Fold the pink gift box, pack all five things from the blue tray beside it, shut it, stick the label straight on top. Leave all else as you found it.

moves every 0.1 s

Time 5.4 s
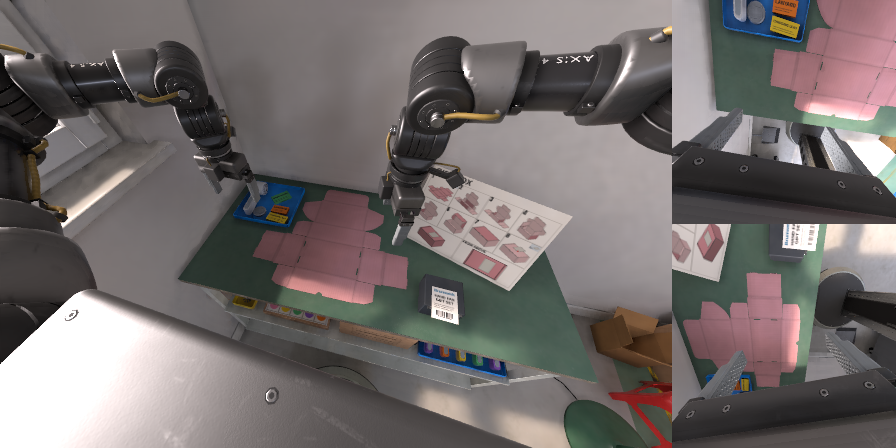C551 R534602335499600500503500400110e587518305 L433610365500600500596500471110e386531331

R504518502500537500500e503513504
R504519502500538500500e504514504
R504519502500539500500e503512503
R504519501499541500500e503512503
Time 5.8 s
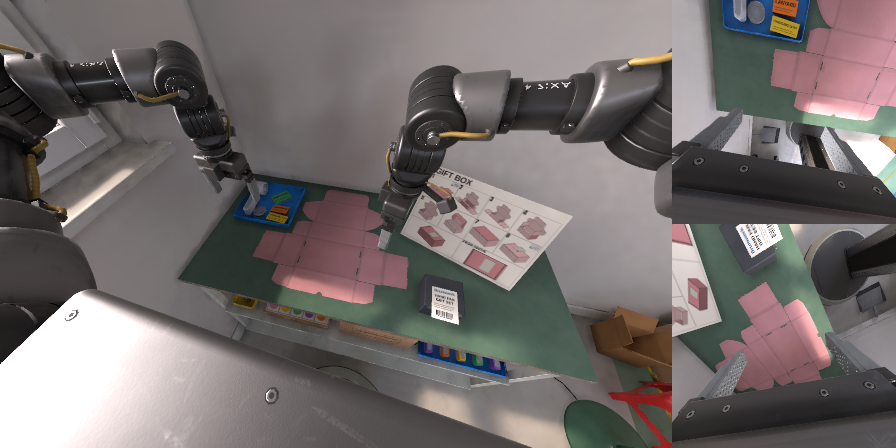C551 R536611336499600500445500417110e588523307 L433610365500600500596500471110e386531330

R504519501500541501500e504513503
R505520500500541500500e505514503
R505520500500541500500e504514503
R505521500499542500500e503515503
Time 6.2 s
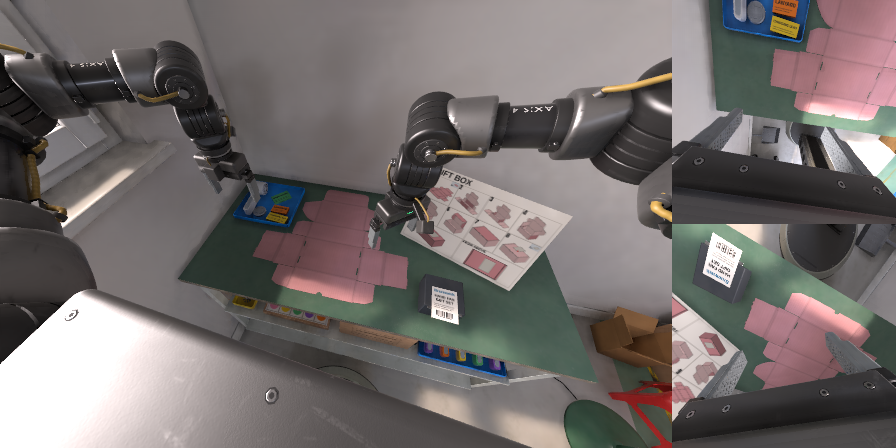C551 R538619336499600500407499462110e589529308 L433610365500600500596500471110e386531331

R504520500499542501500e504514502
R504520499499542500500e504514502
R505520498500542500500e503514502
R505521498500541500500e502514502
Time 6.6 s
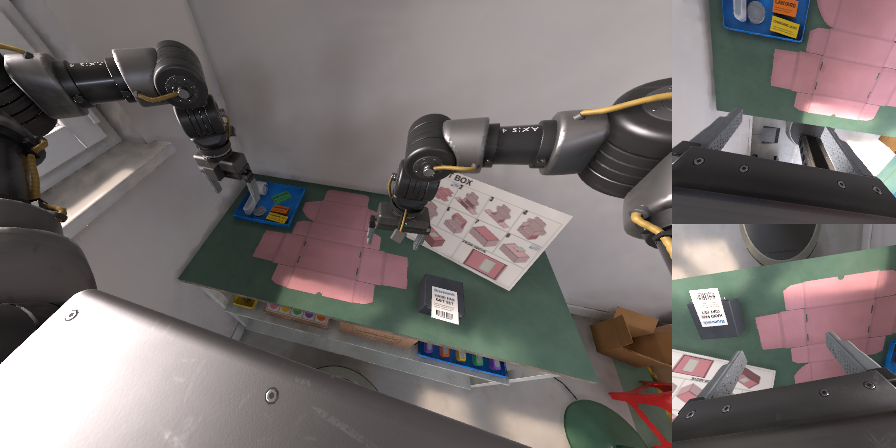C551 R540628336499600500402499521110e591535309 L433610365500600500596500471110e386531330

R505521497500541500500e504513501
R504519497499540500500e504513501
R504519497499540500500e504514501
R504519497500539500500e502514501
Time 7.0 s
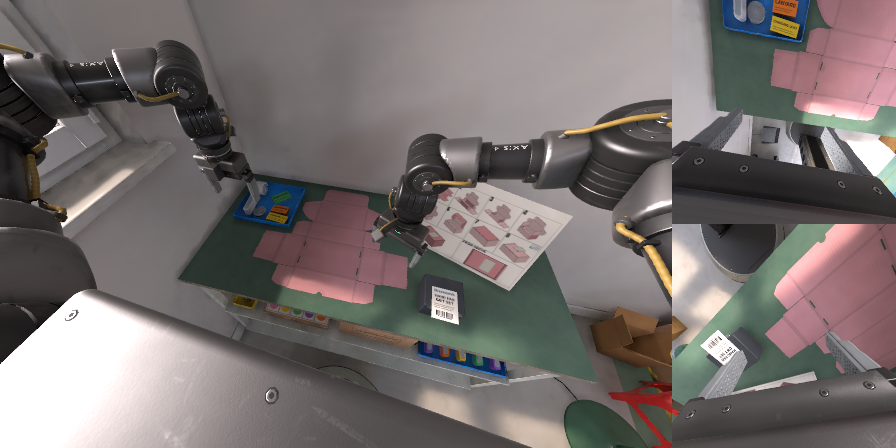C551 R541636335499600500430499571110e592541310 L433610365500600500596500471110e386531330

R504519496500538500500e501513501
R504518496499537500500e503512500
R504517496499536500500e503513500
R504517495500534500500e503512500
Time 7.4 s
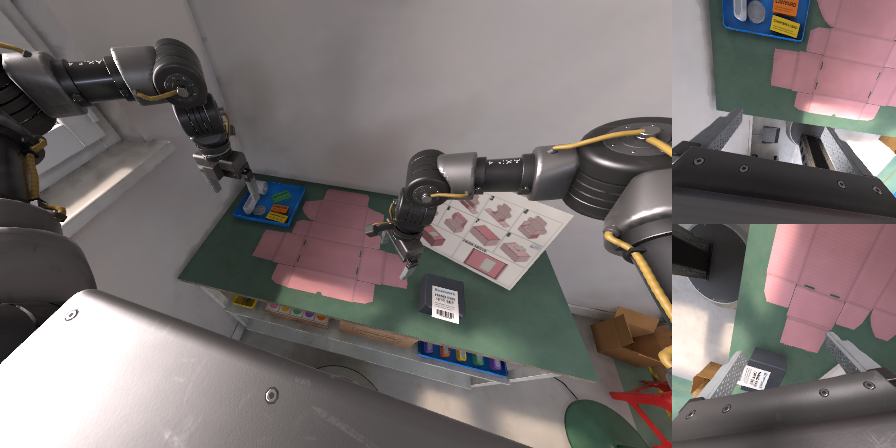C551 R543642333499600500469500595110e593546310 L433609365500600500596500471110e386531330

R503515496500532500500e502509500
R503516495500531499500e502511501
R503515495499530499500e501512501
R503512496500528500500e503509500
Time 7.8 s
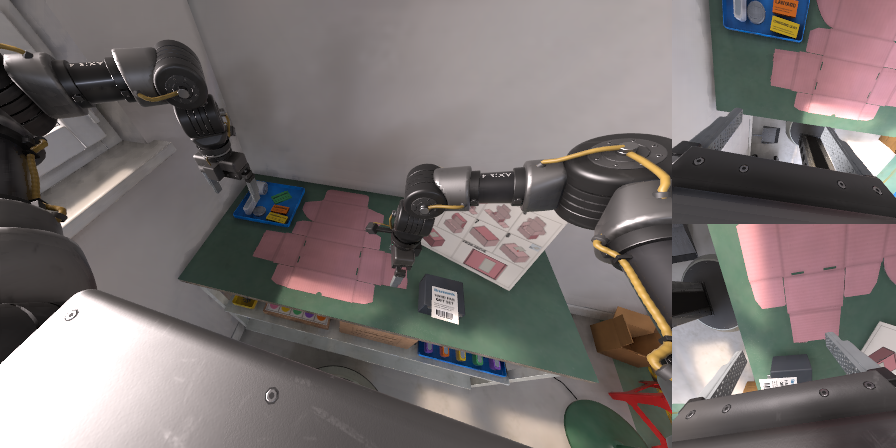C551 R544650332500600500518500598110e593551310 L433610365500600500596500471110e386531330

R503513496500526500500e502510500
R502512495500524500500e501509500
R502510496500522500500e500508501
R502509497500519500500e500505500
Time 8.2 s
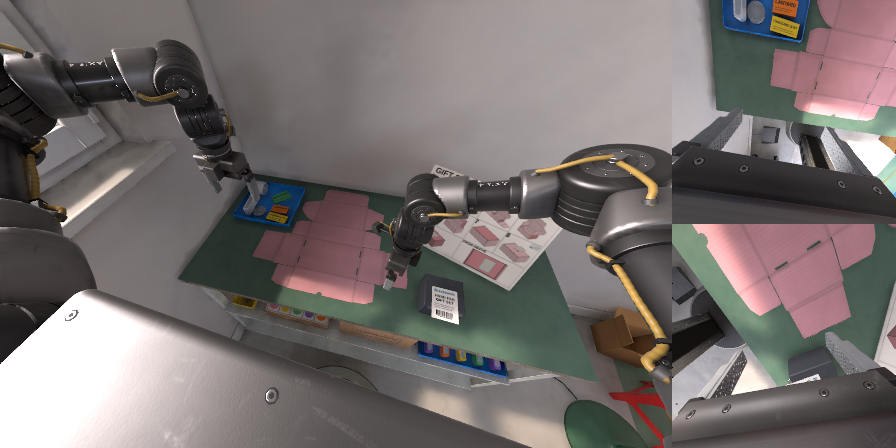C551 R545654330500600500550500587110e594554310 L433610365500600500596500471110e385531331

R502508497500517500500e502506499
R502507497500515500500e502505499
R502507497500513500500e502506499
R501505498500511500500e500503500
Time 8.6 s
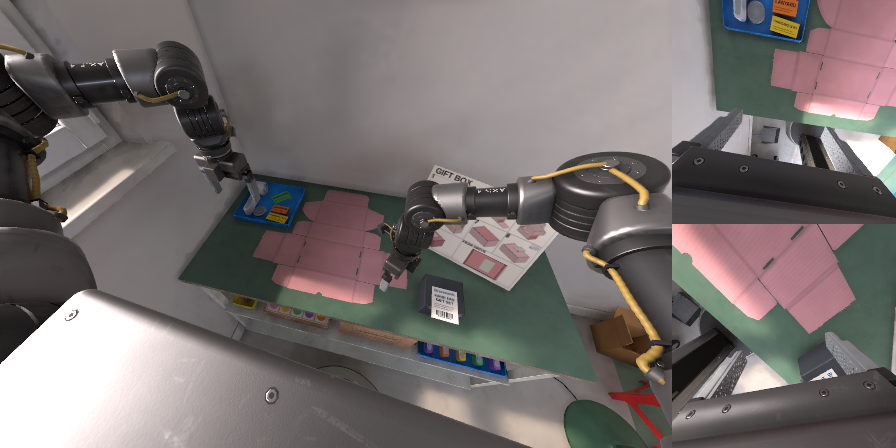C551 R546658329500600500567500574110e595557309 L433610365500600500596500471110e386532331

R501504498500509500500
R500502498500506500500
R500501499500504500500
hold
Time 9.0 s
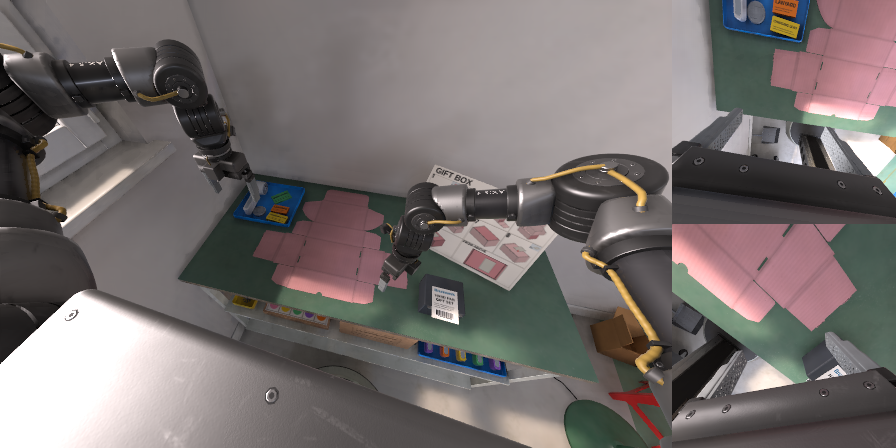C551 R546658328500600500573500568110e595558309 L433610365500600500596500471110e386531330

hold
hold
B500500497
B500500491
B501500483
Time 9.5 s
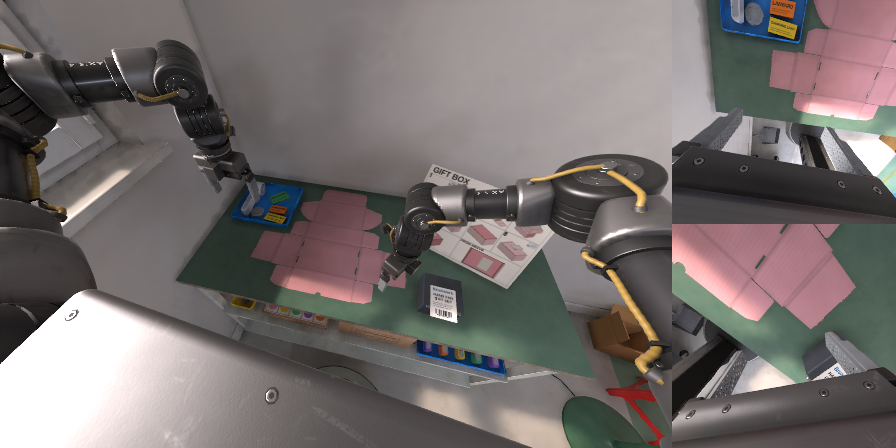C551 R546658328500600500573500568110e595558310 L433610365500600500596500471110e385531330

B502500474
R502500500 B502500466
L503500501 B502500459
B502500452
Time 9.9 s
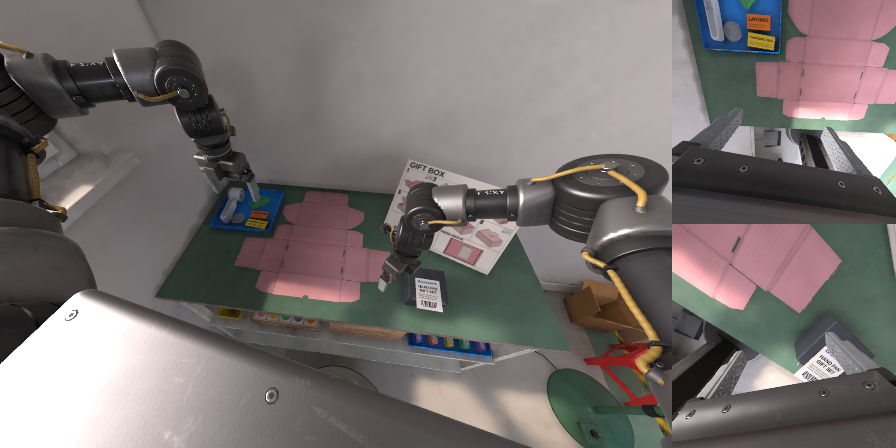C551 R546658328500600500573500569110e593558311 L434610365500600500596500471110e384531328

R501500499 B503500446
B503500440
B504500434
B504500429
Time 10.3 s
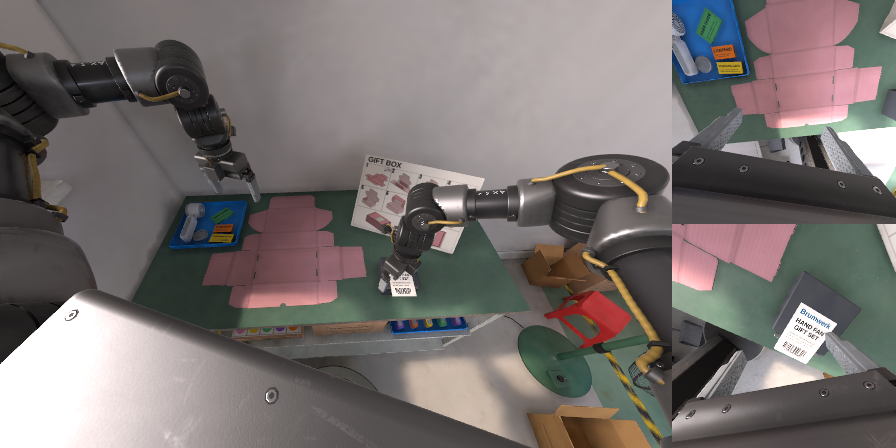C551 R547658328500600500573500569110e593558312 L434610365500600500596500471110e383531327

B504500425
B504500422
L502499499 B504500421
B504500419
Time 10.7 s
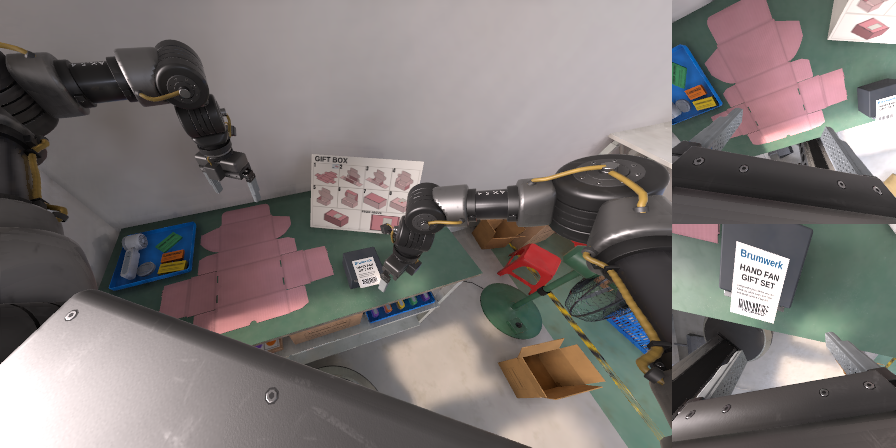C551 R546658328500600500573500569110e592558312 L434610365500600500596500471110e383531327

B505500417
R501500499 B505500418
B504500418
B504500420
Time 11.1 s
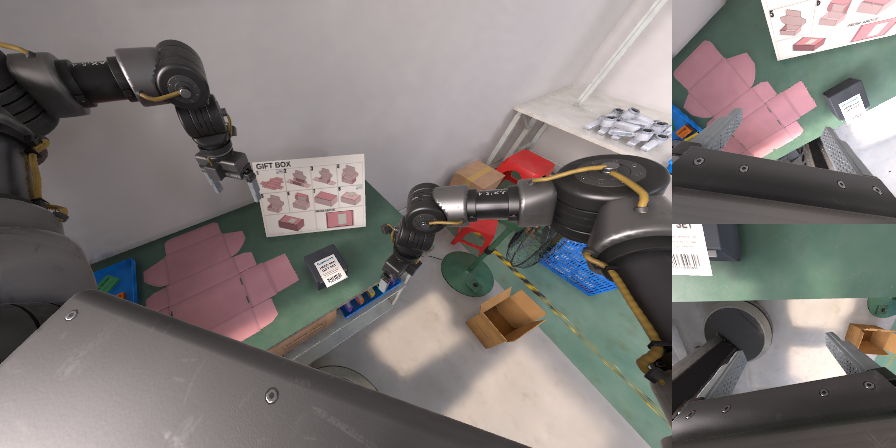C551 R546658328500600500573500569110e593558311 L434610365500600500596500471110e383531327

B505500423
B504500426
L499500500 B504500431
B504500435
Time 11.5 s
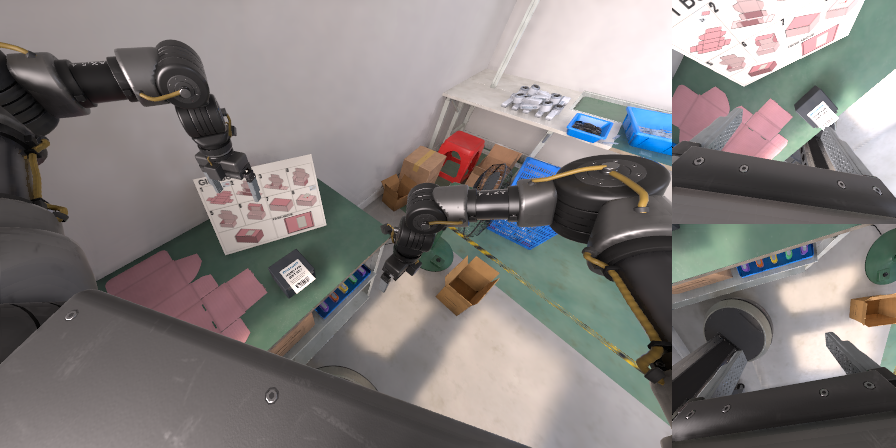C551 R546658328500600500573500569110e595558309 L434610365500600500596500471110e386531331

B503500442
B503500448
R499499500 B503500455
L499500499 B502500461
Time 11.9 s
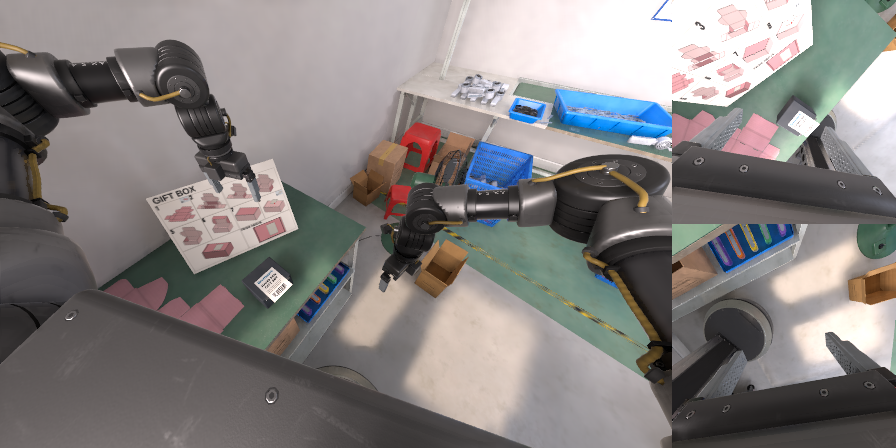C551 R546658328500600500573500569110e594558311 L434610365500600500596500471110e384531329

B501500468
B501500476
L499499499 B501500485
R498500500 L498499499 B501500493
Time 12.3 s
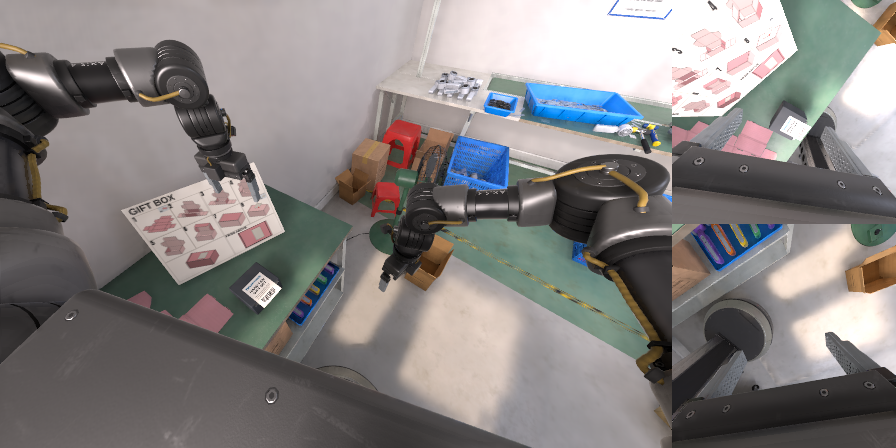C551 R546658328500600500573500569110e595558310 L433610365500600500596500471110e385531330

B496500499
B484500502
B470500503
B459500504
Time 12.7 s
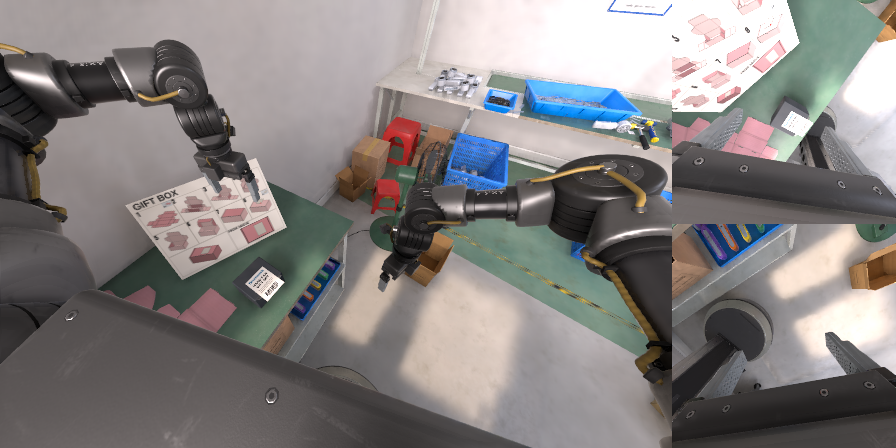C551 R546659327500600499573501569110e594558307 L433610364500600499596500471110e385531328

B449500505
B443499506
B440499505
B442500503
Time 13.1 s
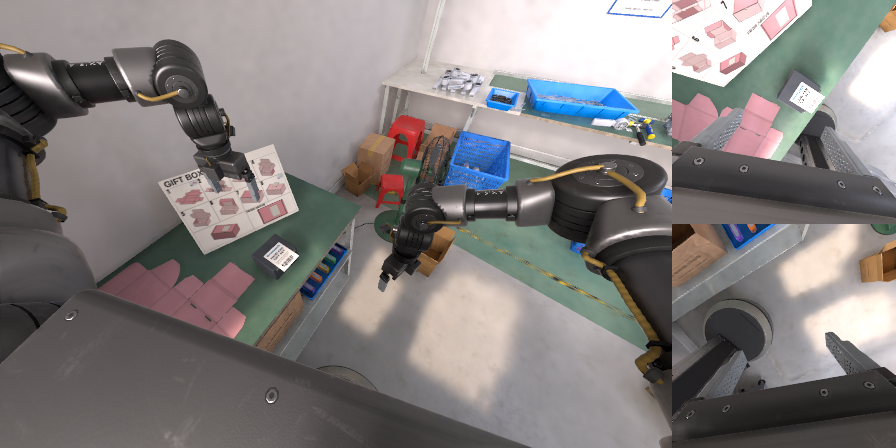C551 R546658329500600500573500569110e596558313 L433610365500600500596500471110e387531334

B448500502
B455500503
B467500502
B480500501
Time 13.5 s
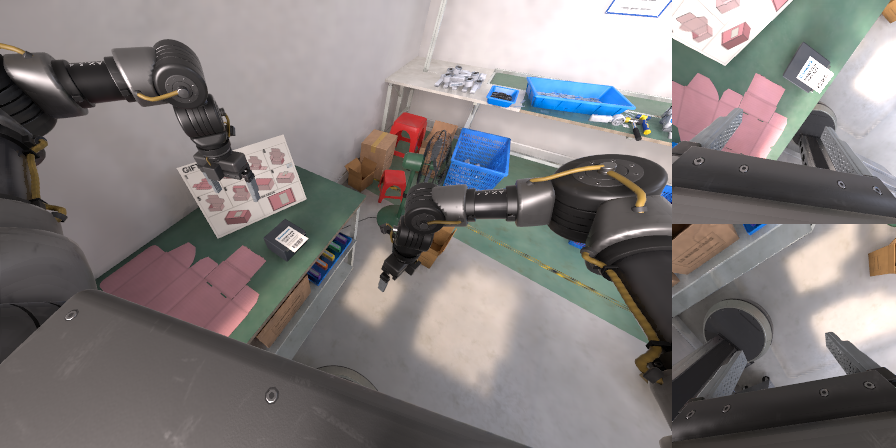C551 R546658329500600501573499569110e596558311 L434609365500600500596500471110e387532332

B493500502
B500500506
B503500514
B503500525
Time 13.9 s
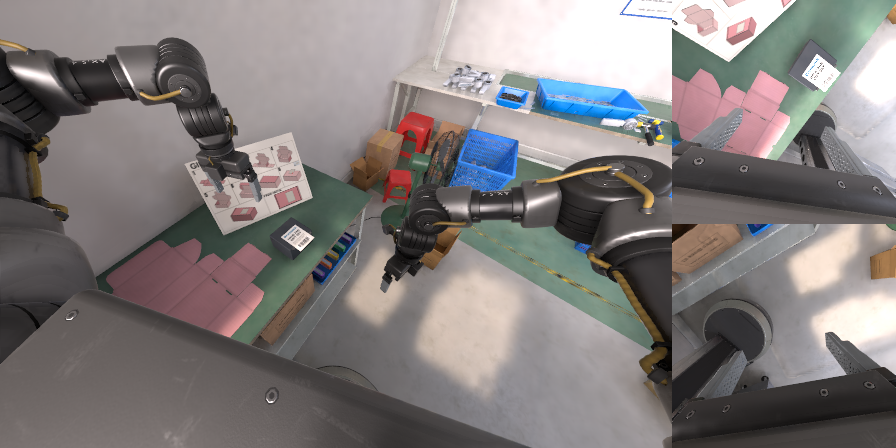C551 R549658327500600500573500569110e600558306 L436610364500600500596500471110e391531331

L503499496 B504500536
B506500544
B508500552
L490504504 B509500560
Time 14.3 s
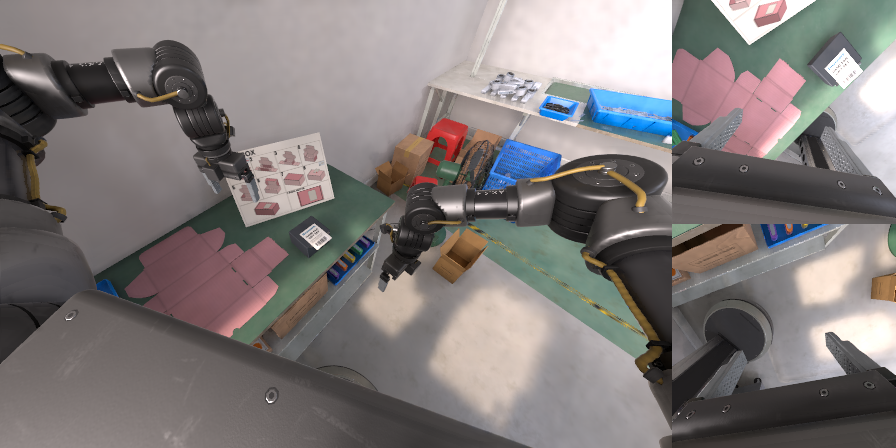C551 R545658329499600500573500569110e594558310 L433609365500600500596500471110e384531331

R496500502 B509500566
L502498498 B509500570
R503499497500499500500 B510500575
L501498497 B510500577
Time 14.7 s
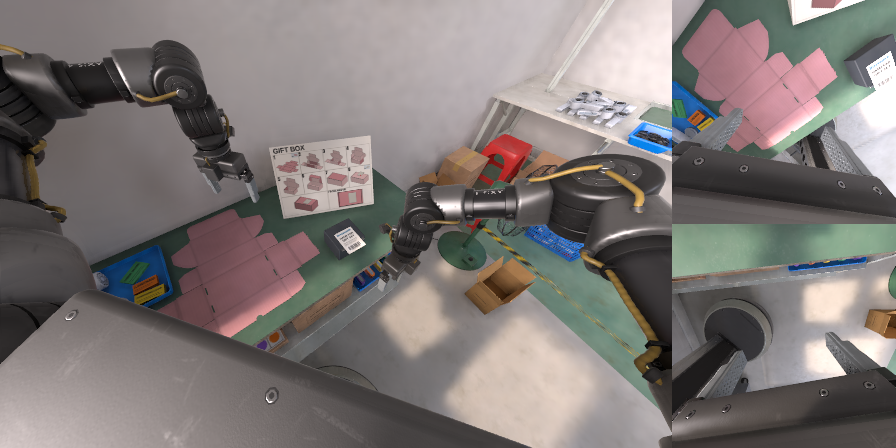C551 R545658329500600500572500569110e596558307 L433609365500600500596500471110e387532334

B510500579
B510501580
B511501581
R500499499 B510501577
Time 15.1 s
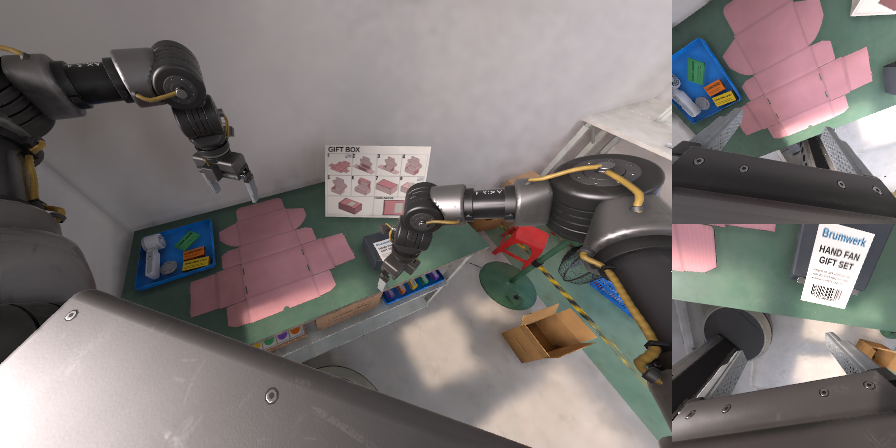C551 R546658328500600500572500569110e597558305 L433610365500600500596500471110e389531332

B510501575
B509500570
B508500565
B508500559
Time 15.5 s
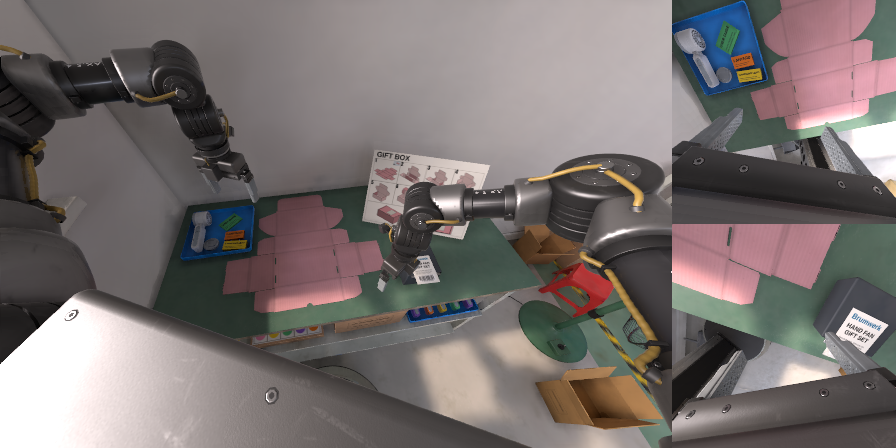C551 R546658329500600500572500569110e596558307 L433610365500600500596500471110e387531332

L501500500 B507500552
R501500499 B506500542
B505500535
R502500499 L502499499 B503500525
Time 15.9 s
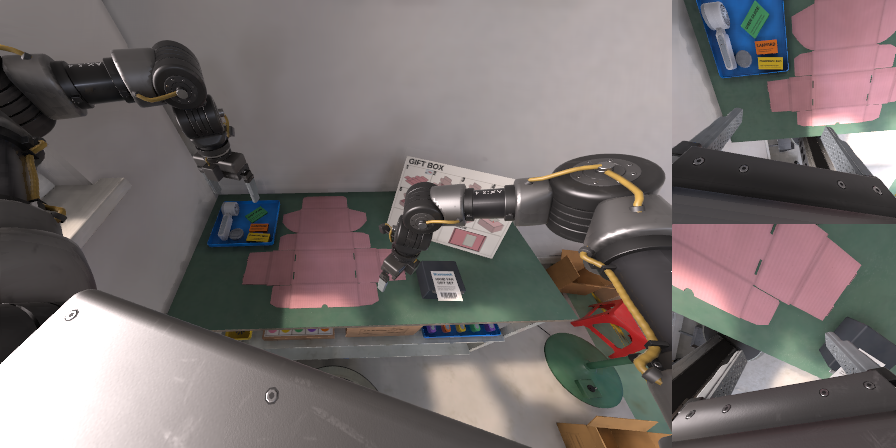C551 R546658329500600500572500569110e595558308 L433610365500600500596500471110e386532331

L502499500 B502500515
R501500499500501500500 L502499500 B501500506
hold
hold
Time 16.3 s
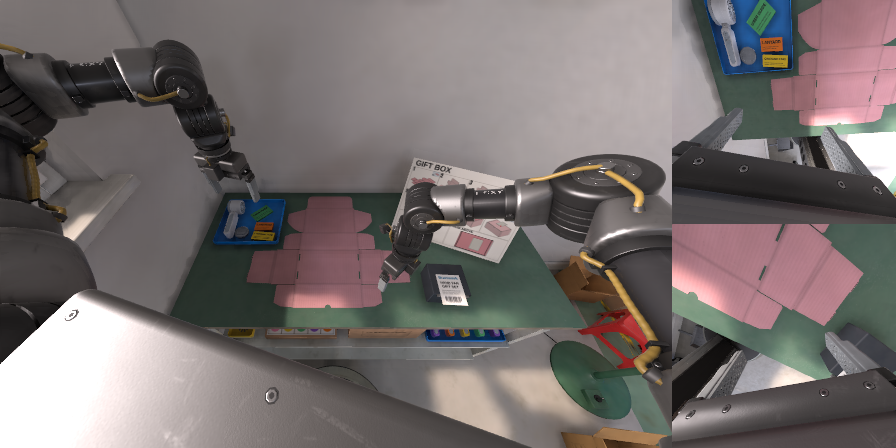C551 R546658328500600500573500568110e594558309 L433610365500600500596500471110e385531330

hold
hold
hold
Le501495499
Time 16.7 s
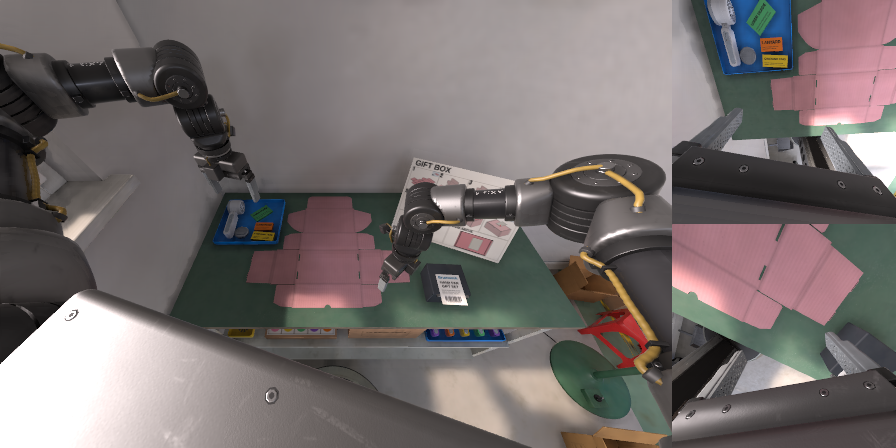C551 R546658328500600500573500569110e595558309 L433610365500600500596500471110e386531330

Le503487498
Le504481497
Le506478497
Le507477496
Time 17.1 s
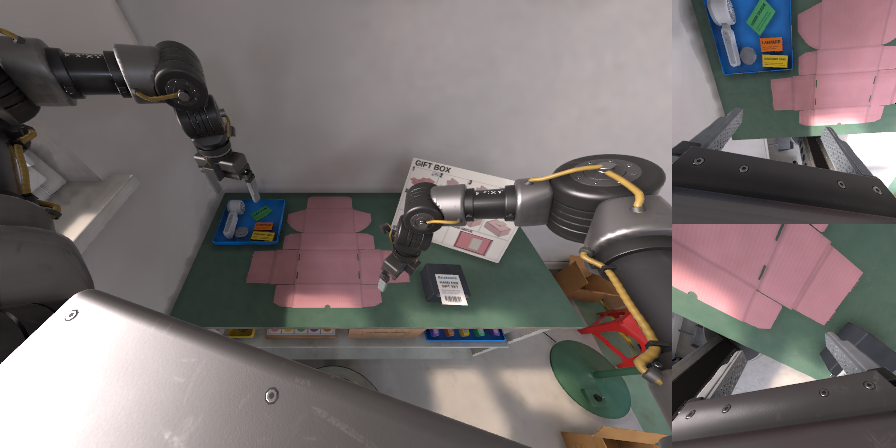C551 R546659328500600500573500569110e594558310 L433610365500600500596500471110e387525330

Le509476496
Le510476496
Le511476496
R500500500 Le510479496
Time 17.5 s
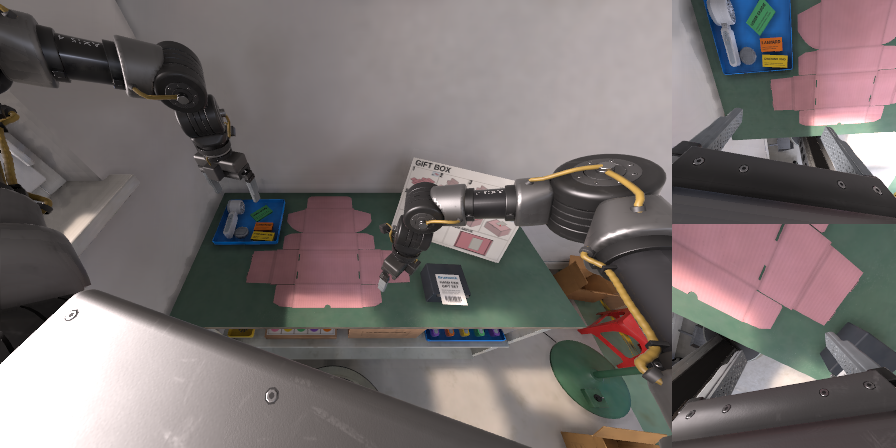C551 R546658328500600500573500569110e594558309 L433610365500600500596500471110e391515328

hold
hold
hold
R500508501500497500460 L501512494500505500460e495512503
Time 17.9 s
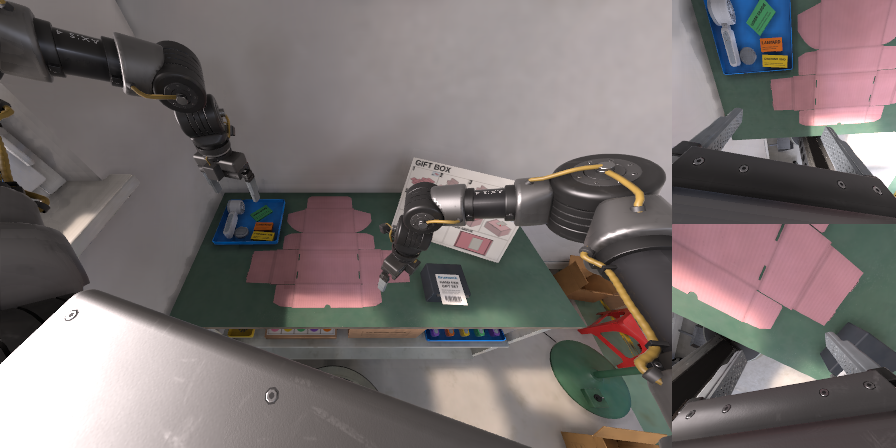C551 R546658329500600500573500569110e594558310 L433610365500600500596500471110e393512327

R501518501500493500460 L503525488500509500460e490526507
R502527501500492500460 L504537483500511500460e489538510
R502531502500492500460 L505543481500512500460e488544510
R501533502500492500460 L505546479500512500460e490548509
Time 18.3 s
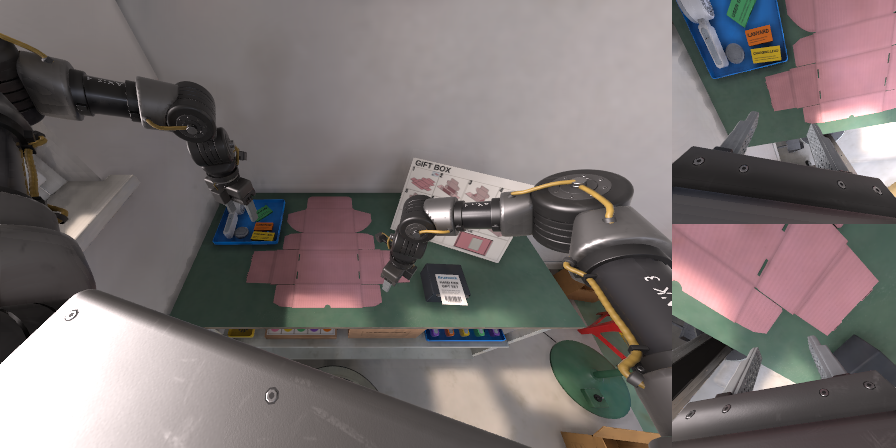C551 R547670329500600499564500577058e593564309 L435626358500600500590500456062e389526331

R501534502501491500460 L505546478500512500460e492546507
R501532502501491500460 L505546477500511500460e496544506
R501529502500492500464 L506545478500511499460
R501523502500492500500 L506546477500512499500e502535505
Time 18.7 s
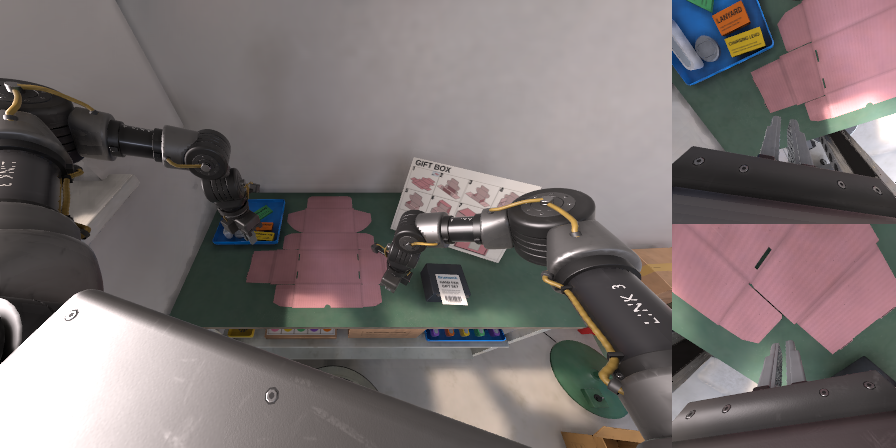C551 R547681330501600500556500583008e589573309 L437642350500600500582500443011e387543334

R500517501501493501500e498514497 L506546478500512500500e503536504
R501509500501495501500e501508498 L506546478500512500500
R501503500e501505498 L506546478501511500500
R500499501e500500500 L506545478501511499500
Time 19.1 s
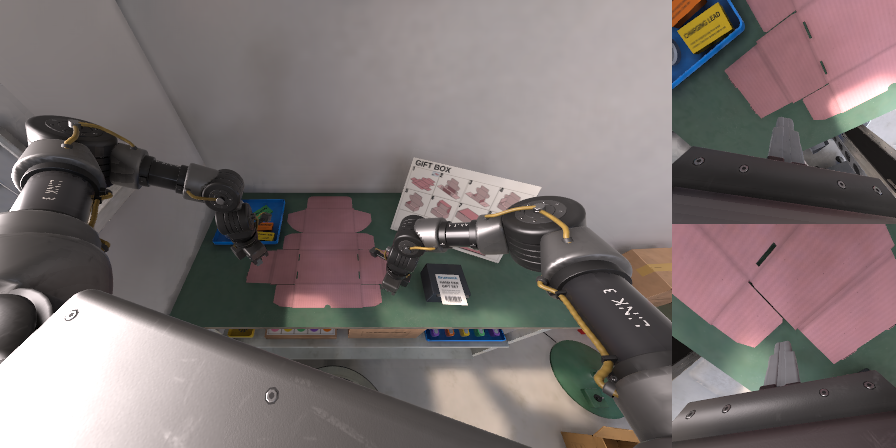C551 R547686330500600500549500587000e588577308 L440664340499600500570500429000e390557336

R500500500e499503500 L506545478500512499500
L505544479500512500500
L505541480500511500500
L505532484500511499500e503531494
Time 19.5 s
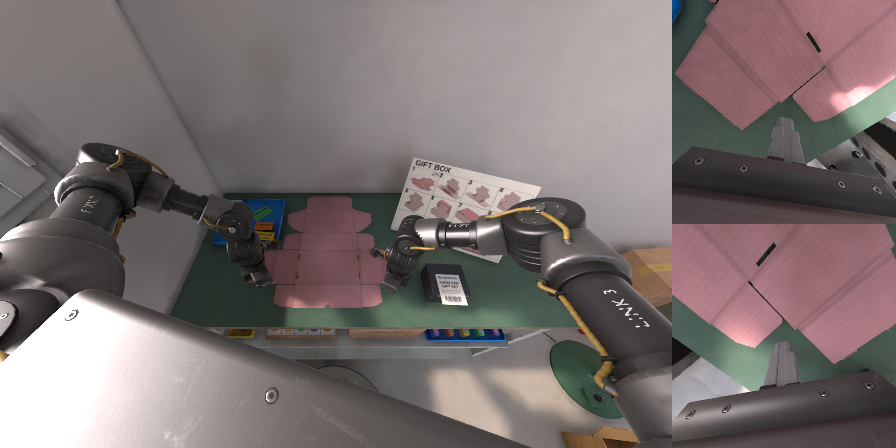C551 R547686330500600500550500587000e589577308 L442682331500600499558500418000e395571337

L504522490500511499500e500523494
L501512494500507500500
hold
hold
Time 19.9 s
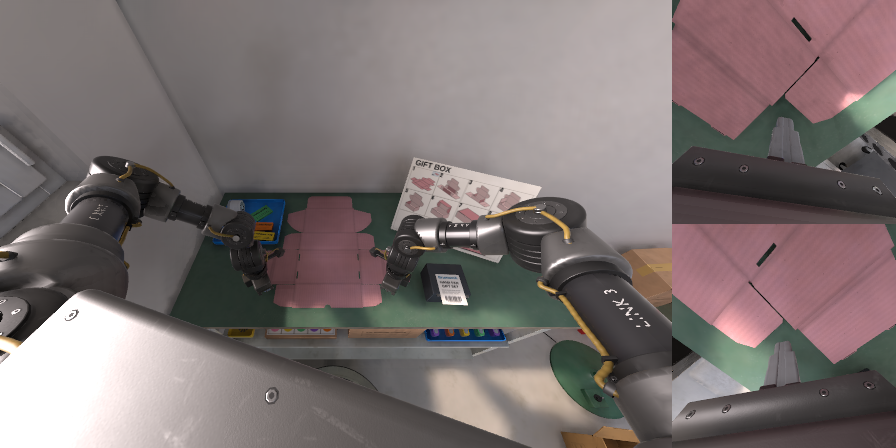C551 R547686330500600500550500587000e589577308 L443686330500600500551500414000e395577336

L501500499
hold
R499504499 L500505500
R499513499 L501513500
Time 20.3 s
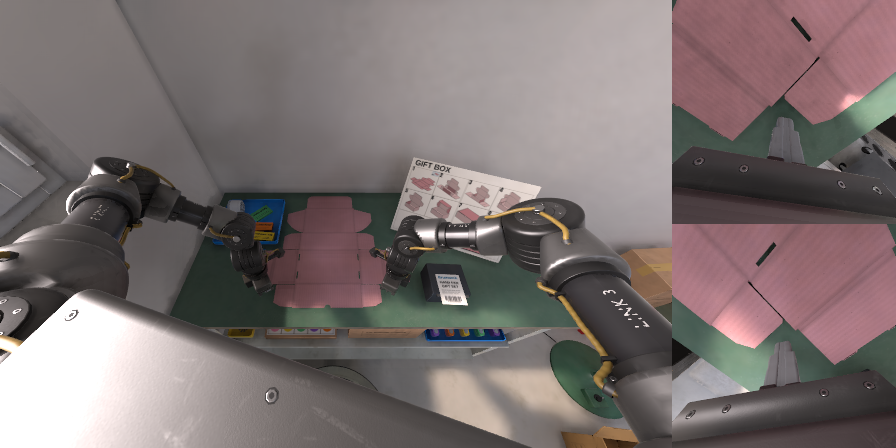C551 R547687330500600500550500587000e589577308 L443687330500600500551500414000e395577336

R498517499499500499500 L501516500
R498514500 L502513500
R496508500e496510497 L504507500
R494503500e498509497 L507503500
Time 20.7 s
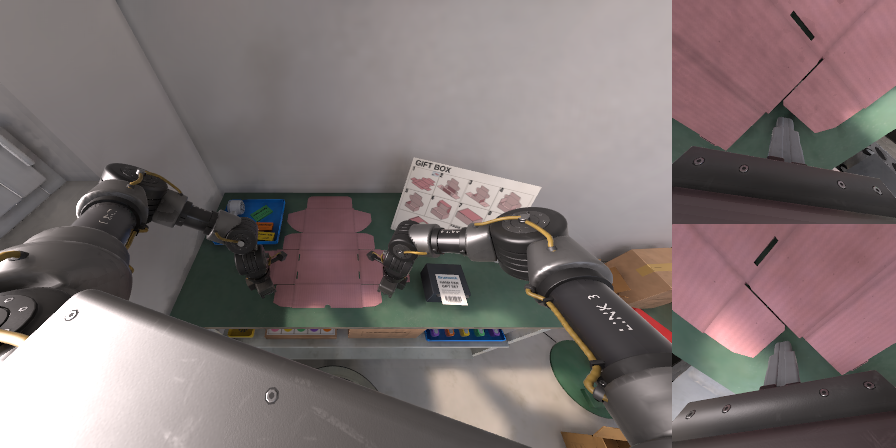C551 R546692330501600500550500587000e586582307 L444692330500600500551500414000e397581336

R492502499e496507498 L509502500
R492502500e496504499 L509502500
R494501496 L505502499500501499500
R494501487500503501500 L503501497500503499500
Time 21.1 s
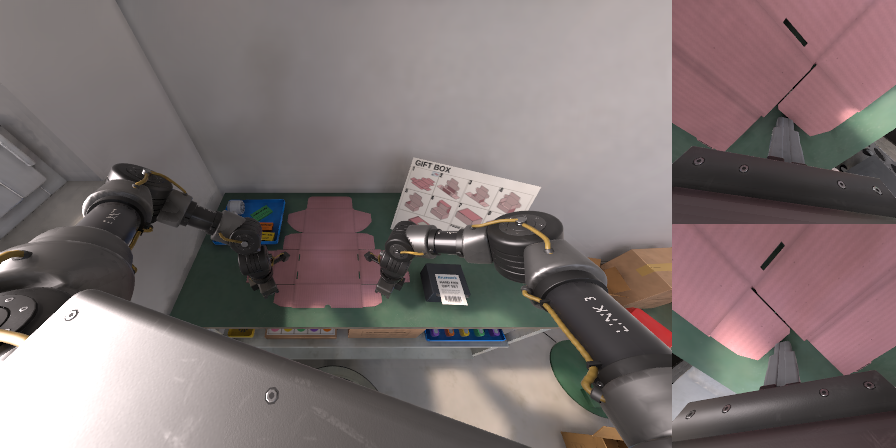C551 R544692329501600500550499587000e585584307 L445692329500600500550500413000e399581336

R494501479500504501500 L502501495500505499500
R494501474500505501500 L502501492500506499500
R493501474499505501500 L501501490500505499500
R492501473499505502500 L501501490499505499500
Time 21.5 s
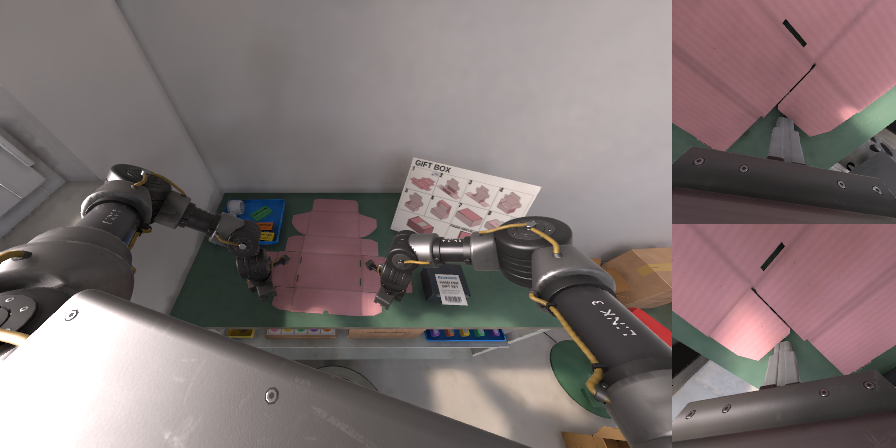C551 R543692321502600501556498583000e588586305 L445692328500600501544501410000e398582336

R492501474499505502500 L501501491499505499500
R493501474499505502500 L501501492499506499500
R493501475499505501500e503505497 L502501491499506499500
R493501475499505501500e501506497 L502501491499505499500
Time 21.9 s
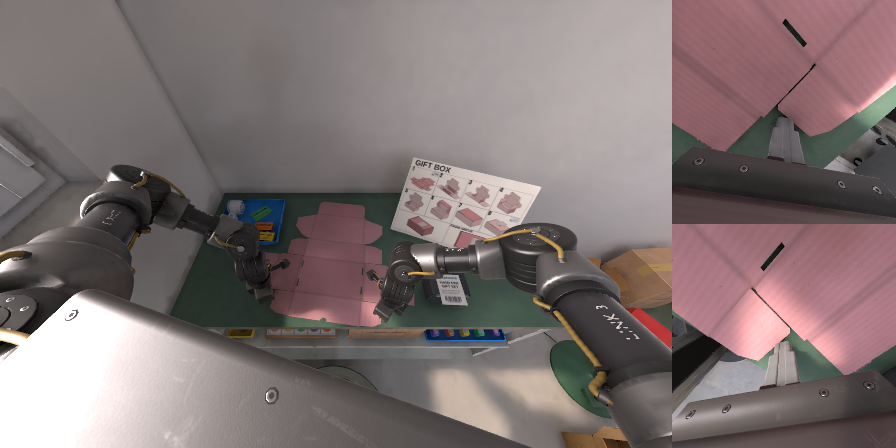C551 R542692312501600501562498579000e591588303 L445692325500600501538501407000e398582335

R492501474499505501500e502506497 L502501491499505499500
R492501474499505502500 L502501491499506499500
R493501475499505502500 L503501491499506499500
R493501474499505502500 L504501492499505499500
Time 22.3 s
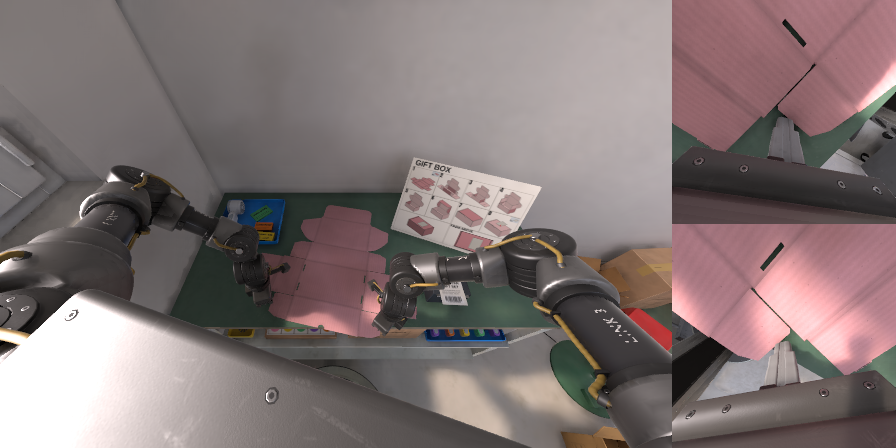C551 R541692302501600501568499573000e592590302 L445692323500600501530501405000e398582335

R493501474499505501500 L504501491499505499500
R493501474499505501500 L504501491499506499500
R493500479 L504500492499505499500
R494497490500502501500 L504498494
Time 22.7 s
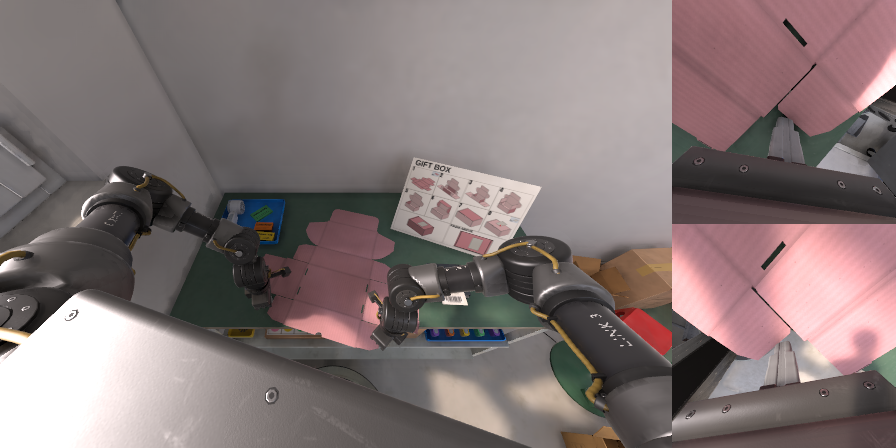C551 R539692293501600500572499570000e592594301 L445692321499600500524501403000e398583336

R495492498 L505494497
R494487502 L506488499
R492484503500500503500 L508483498499500498500e501489504
R490480503501500505500 L510480497499500496500e497486503
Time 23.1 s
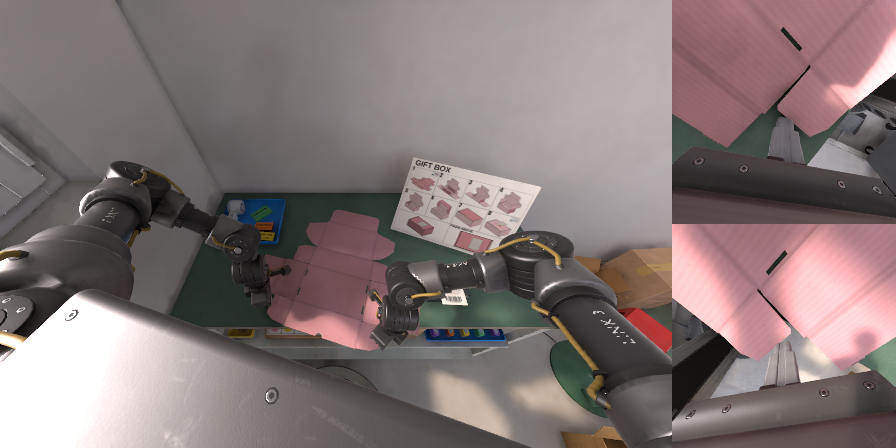C551 R538687293501600500572500569000e592591302 L446687320500600500523500403000e399580336

R486479504502500507500 L514479496498500493500
R481478505503500509500e506488503 L519479495497500491500
R476482507503500510500e505492502 L524482493497500490500
R472487508503500511500e504497500 L528487492497500489500
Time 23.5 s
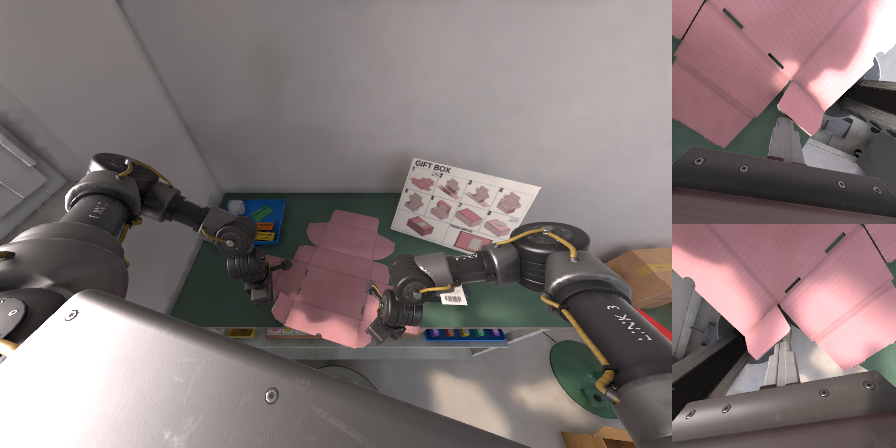C551 R531679296489599503572505570000e594587303 L453679318511599497523494403000e396575337

R472495509502501509500 L529495492498500491500
R473502508 L528503492
R474509508 L527509492
R473512508 L526512492
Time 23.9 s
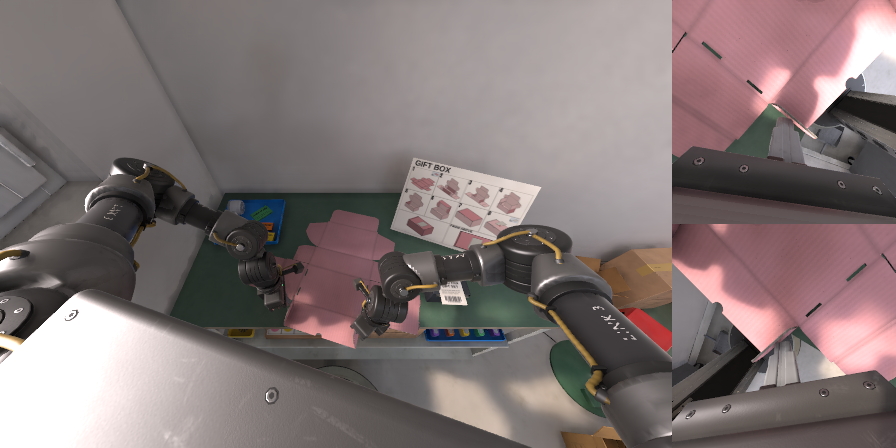C551 R520680299484599504572509569000e589589304 L464680315516599496522492403000e401579338

R476515507 L524514493
R479518506 L520518494
R485520504500499499500 L515520495500499501500e521516502
R490520503500499497500 L510520497500499502500e522514502
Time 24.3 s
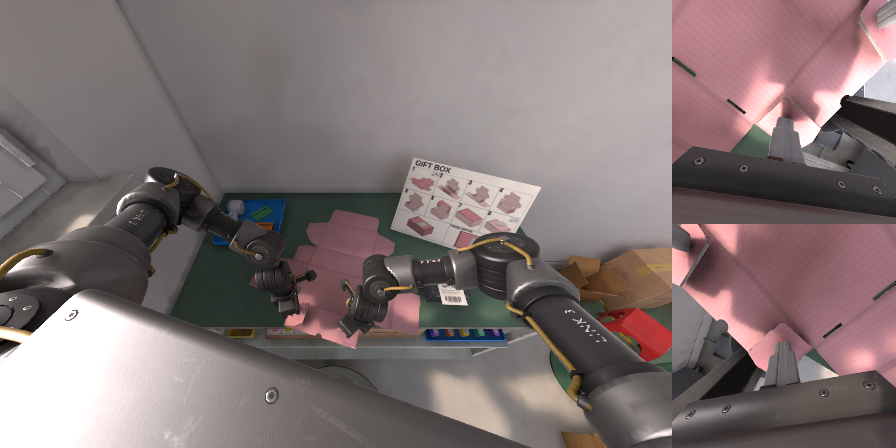C551 R512688301485599504571508569000e580594303 L472688313516599496523492403000e411586340

R495508501500500497500 L505508498501500503500
R500488500 L500488500
R507468499499500498500e501475511 L494469502501500502500
R513457496498500495500e496460517 L488457504501500505500
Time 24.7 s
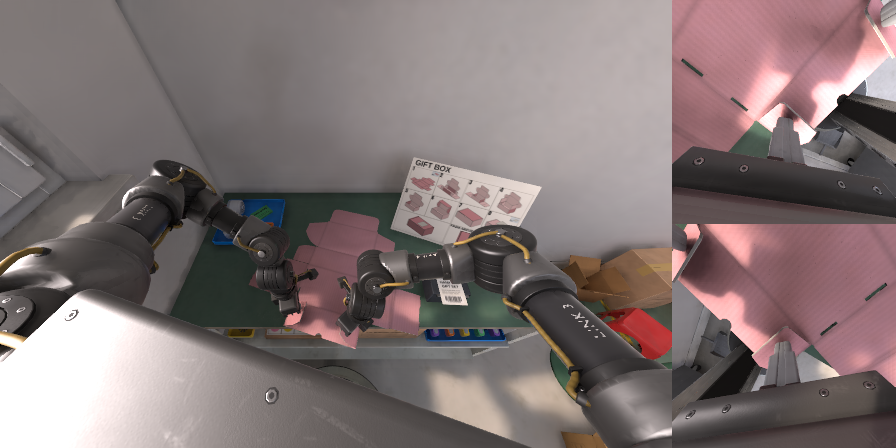C551 R513681301488599503572506569000e577591305 L471681313512599497524494403000e415584342

R519462504498500493500e499461515 L487462515502500507500
R526478521e511472508 L491477533
R532493535499500497500 L493493546500500503500
R535501540499500498500 L493501552500500502500
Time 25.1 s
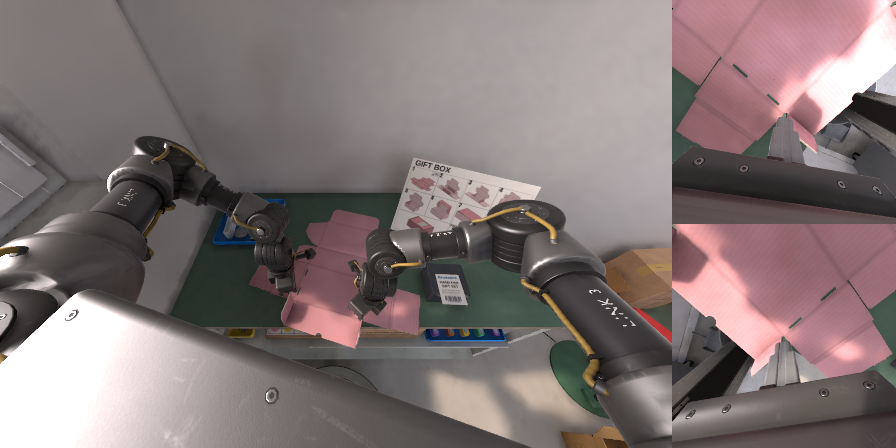C551 R524673310495600502572503569000e581579309 L467673327506600498524497403000e414572345

R537504538499500498500 L489505552501500502500
R539508534 L486507550501500502500
R541510532500500499500 L483510548501500502500e496494500
R541512530500500498500 L483512547
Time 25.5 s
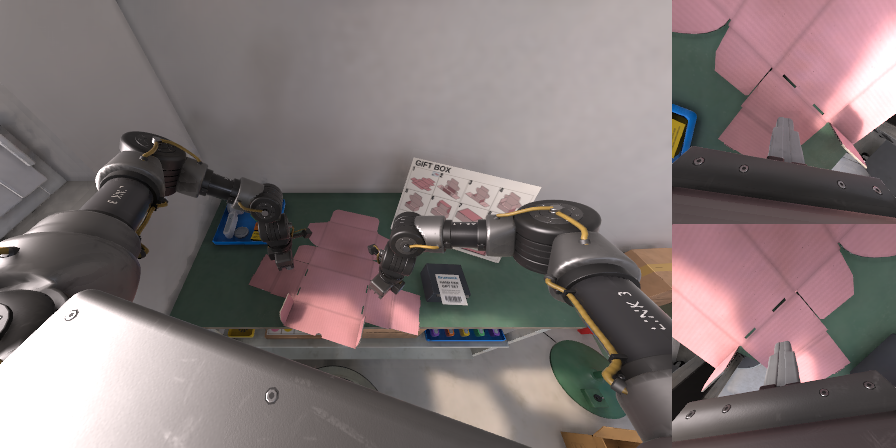C551 R538676323496600501572502569000e592577307 L462676345504600499524498403000e411569345

R540514531 L483514548501500502500
R538517532500500498500 L486517548
R531519530 L491519542501500502500
R521519524500501498500 L496519531
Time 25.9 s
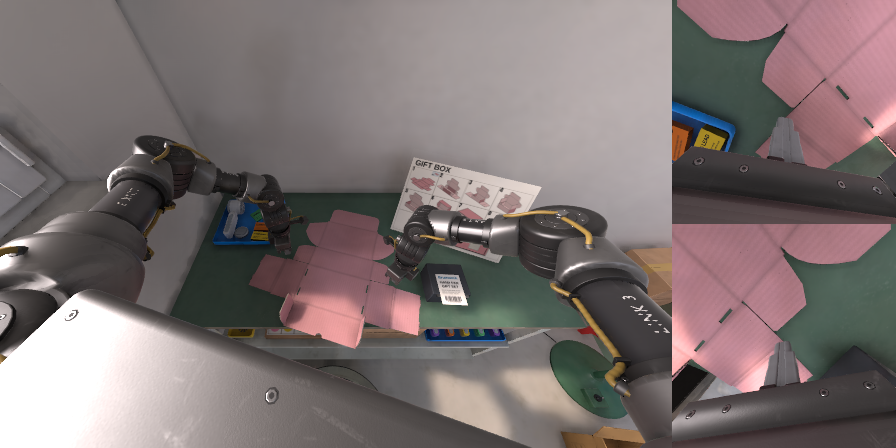C551 R554683337499600500572501569000e595579305 L456683365501600499524499403000e414572345

R511515514 L499514518
R504507507 L500507507501500501500
hold
hold
